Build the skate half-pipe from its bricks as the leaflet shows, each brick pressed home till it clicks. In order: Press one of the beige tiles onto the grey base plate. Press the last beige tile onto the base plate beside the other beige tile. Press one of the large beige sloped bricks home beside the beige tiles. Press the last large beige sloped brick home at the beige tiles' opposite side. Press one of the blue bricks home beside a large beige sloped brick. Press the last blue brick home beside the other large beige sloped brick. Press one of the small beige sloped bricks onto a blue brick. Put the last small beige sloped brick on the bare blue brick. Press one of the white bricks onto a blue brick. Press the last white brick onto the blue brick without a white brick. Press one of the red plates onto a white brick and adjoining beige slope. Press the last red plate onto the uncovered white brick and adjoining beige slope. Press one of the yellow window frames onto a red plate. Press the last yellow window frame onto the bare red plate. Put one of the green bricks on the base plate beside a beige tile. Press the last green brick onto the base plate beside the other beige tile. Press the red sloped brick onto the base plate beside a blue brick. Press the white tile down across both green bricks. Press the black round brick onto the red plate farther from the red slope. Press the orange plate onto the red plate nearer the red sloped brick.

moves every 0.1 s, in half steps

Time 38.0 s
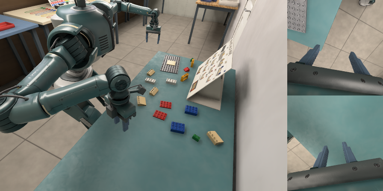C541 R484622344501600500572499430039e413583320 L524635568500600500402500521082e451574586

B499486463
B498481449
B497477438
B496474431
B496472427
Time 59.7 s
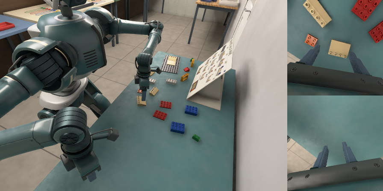C541 R465623301501600500561500421039e392583288 L504649417500600501513501401081e520582491

L484518472
hold
hold
hold
hold
L504504499
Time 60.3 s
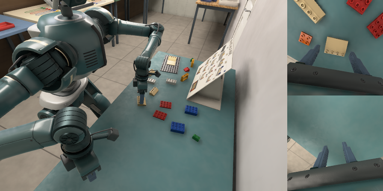C541 R465623301501600500561500421039e392583288 L503650415500600501510501401081e520584486

L508510497498500501500
L506520498
L502526499500500500489e500508500
L500526500e500506493
L500522500
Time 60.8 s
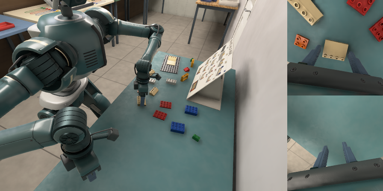C541 R465623301501600500561500421039e392583288 L504655415500600500510500401071e520586486

hold
L500504500
hold
L500500500500500500484
hold
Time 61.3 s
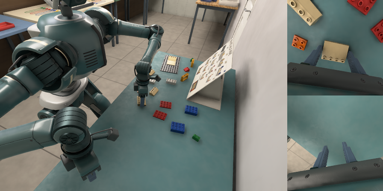C541 R465623301501600500561500421039e392583288 L504657415500600500510500401064e520587486

hold
hold
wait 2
L508474514500494500500
L518450532500486500500
L532452558500476500500
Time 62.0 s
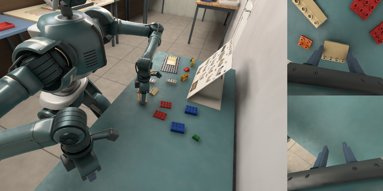C541 R465623301501600500561500421039e392583288 L506652418500600500515500401063e520584490

L545468579500470500500
L552480588500468500500
L551484591501468502500
L551488591501468502500
L553492590500468500500e451484575
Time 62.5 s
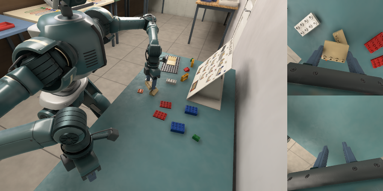C541 R465623301501600500561500421039e392583288 L518646441499600500542500409063e509579514

L551496591500466500500e449484569
L551496591500466500500
L552496593500468500500
L551498591501468502500
L551502591503468500500
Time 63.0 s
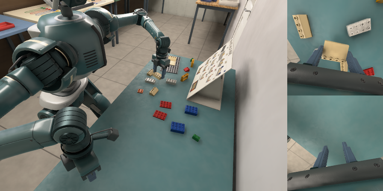C541 R465623301501600500561500421039e392583288 L531645465499600499568500426063e495577530

L553502590502468499500
L552504593500468500500
L551504591500468500500
L553506590502468499500
L553510590502466499500e489494508
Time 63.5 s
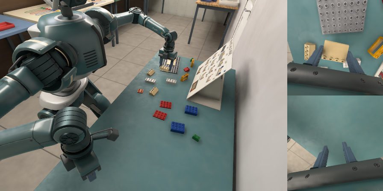C541 R465623301501600500561500421039e392583288 L545646490499600499586501450063e488577536

L551514591500466500500
L549518588500468500500
L540526569502474499500
L528528549502480499500
L515518524
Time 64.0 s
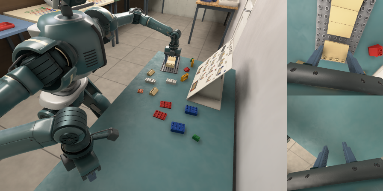C541 R465623301501600500561500421039e392583288 L555651510499600499597501474063e488578535

hold
hold
hold
L501506504500498500500
L501512509
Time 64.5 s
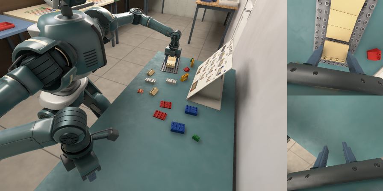C541 R465623301501600500561500421039e392583288 L556652511499600499597500475063e488578535

L502512506
L501510502
L500518500
L498526501
L498536501
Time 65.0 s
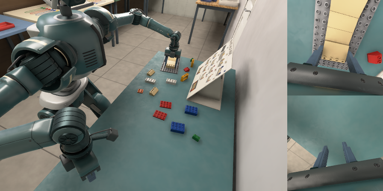C541 R465623300501600500561499421039e392583288 L556654512500600500597500476063e489579535

L498542501
L498542501
L498540501
L498524501
L498510501
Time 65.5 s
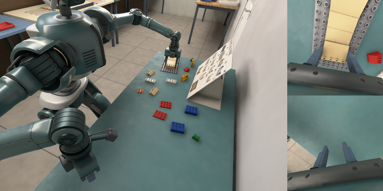C541 R465623300501600500561500421039e392583288 L556654512500600499597500476063e489579535

L498506501
hold
hold
hold
L498500501
L498496501
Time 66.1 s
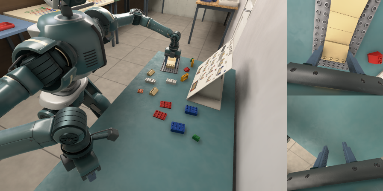C541 R465623301501600500561500421039e392583288 L556654512499600499597500476063e488579535

hold
L500498500500502500500
L500502500
L500508500
L500518500
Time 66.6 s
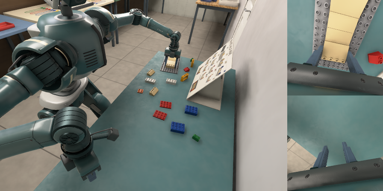C541 R465623301501600500561500421039e392583288 L556655513499600499597500475063e488579535

L498526501
L498534501
L498540501
L498540501
L498532501
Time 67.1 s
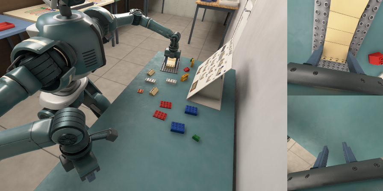C541 R465623300501600500561499421039e392583288 L556655513500600499597500475063e489579535

L498518501
L498504501
L498500501
hold
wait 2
L500500500498500501510
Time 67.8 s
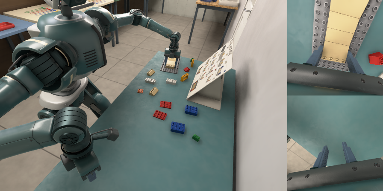C541 R465623301501600500561500421039e392583288 L556655513500600499597500475063e488579535

L500500500498500501508
hold
hold
hold
hold
L500470500
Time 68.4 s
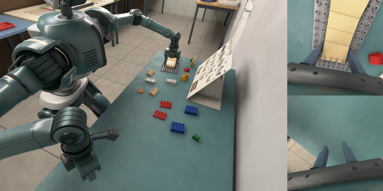C541 R465623301501600500561500421039e392583288 L556655513499600499597501475071e488579535

L500442497500502500511
L498444484502514499500
L497466468500526500500
L497482455500534500500e513488493
L495490449500538500500
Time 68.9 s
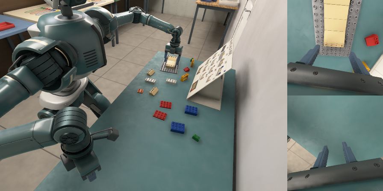C541 R465623301501600500561500421039e392583288 L556644505499600499590500456082e488576535

L496494446500540500500
L496496446500540500500
L496498446500538500500
L497498448500538500500
L497498448500538500500
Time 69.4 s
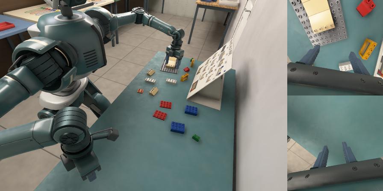C541 R465623301501600500561500421039e392583288 L555643491499600500568500427082e493576532

L497498448500538500500
L496500446500540500500
L496500446500540500500
L497500448500538500500
L499500447500538500500
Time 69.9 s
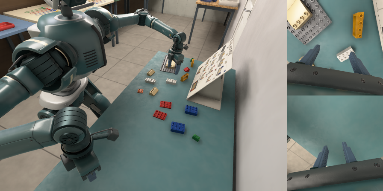C541 R465623301501600500561500421039e392583288 L554643477499600500538501408082e499576527

L499500447500538500500
L497500445498538501500
L496500446497538500500
L499500447499540498500
L499500447500540500500e527494466
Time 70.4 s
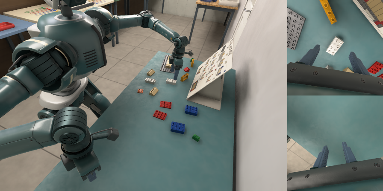C541 R465623301501600500561500421039e392583288 L554643463499600500503500400082e506577519

L500502448500538500500
L500502448500538500500
L499502447500538500500
L500500446499538498500
L501500447499538498500
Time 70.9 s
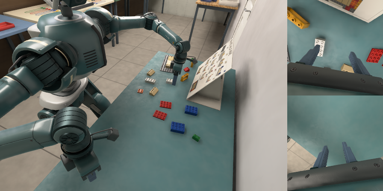C541 R465623301501600500561500421039e392583288 L554643449499600500468500405082e512577510

L501502447500540500500
L500502446500540500500
L500502446499538498500
L501502447499538498500
L502502449500538500500
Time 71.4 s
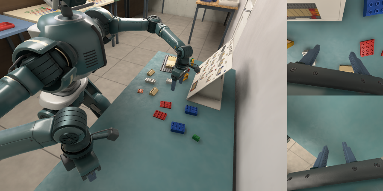C541 R465623301501600500561500421039e392583288 L555644435500600501436500423082e517578499

L503502446500538500500
L503504446500538500500
L504504448499538498500
L507504448499538498500
L507504448500540500500
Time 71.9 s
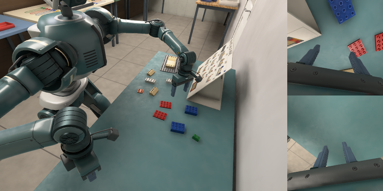C541 R465623301501600500561500421039e392583288 L556645420500600501413500450082e521579486

L509504447500540500500
L509504447499538498500
L511504447499538498500
L512506449500538500500
L516508451500538500500
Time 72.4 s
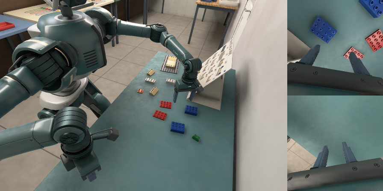C541 R465623301501600500561500421039e392583288 L559646408500600501402500481082e522580472

L522508452499540498500
L530510459499540498500
L537512469499538498500
L544512486499538498500
L544510500499536498500
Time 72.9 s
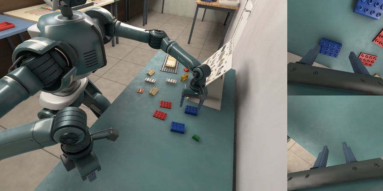C541 R465623301501600500561500421039e392583288 L569649399500600500402500520082e521583456

L529508506500522500500
L510504503500508500500
hold
hold
L504504502
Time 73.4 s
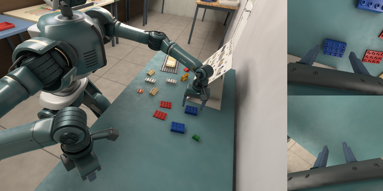C541 R465623301501600500561500421039e392583288 L571650400500600500404500526082e520584453

L505512504
L504522502
L500528500500500500488
L500526500
L500520500
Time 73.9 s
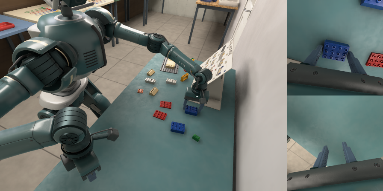C541 R465623301501600500561500421039e392583288 L572656400500600500404500526070e519586452

L500512500
hold
hold
L500498500500500500485
hold
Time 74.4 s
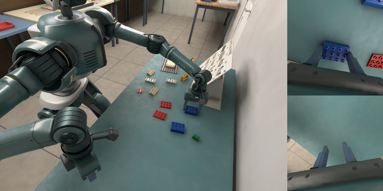C541 R465623301501600500561500421039e392583288 L572657400500600500404500526063e519587451

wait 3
L500500500500500500490
hold
hold
L482474498
L462446503
L454438536
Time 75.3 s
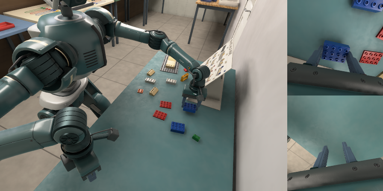C541 R465623301501600500561500421039e392583288 L567649401501600500404501526063e521584457

L454450570501500502500
L464462597
L476472606
L487478611e487476608
L493484614
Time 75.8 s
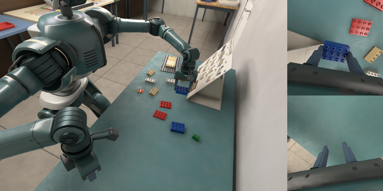C541 R465623301501600500561500421039e392583288 L560641427501600500404500526063e521577487

L496486614
L499488614501498502500
L500488613
L503492614
L505494612500500500500
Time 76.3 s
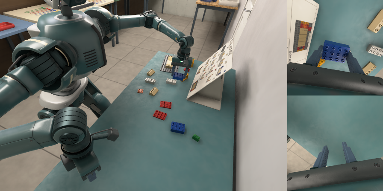C541 R465623301501600500561500421039e392583288 L559638457500600500403500526063e512575511

L507494611
L508494613
L508496613
L508496613500498500500
L509498612
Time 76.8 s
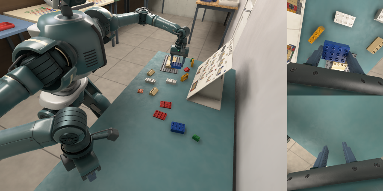C541 R465623301501600500561500421039e392583288 L560637487500600500403500525063e499575526

L509498612
L511500611
L512500612
L512502612e478494518
L512502612502498499500
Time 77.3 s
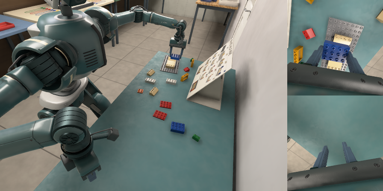C541 R465623301501600500561500421039e392583288 L563637517500600500403500525063e491574533

L512502612
L512504612
L514506611
L515510603
L514514591
